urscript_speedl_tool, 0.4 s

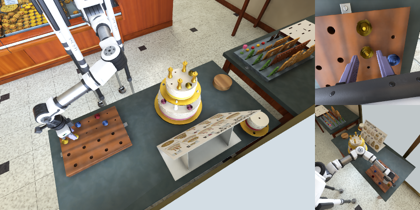R -468 748 311, 2 100 1, -59 0 81, 40. Base. Camera 825, -3 84 54, 100 3 0

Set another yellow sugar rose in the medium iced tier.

speedl(in_tool([0.000, -0.002, 0.068, 0.00, 0.00, 0.00]), a=5)
rq_move(174)
set_base([0.000, 0.000, 0.000])
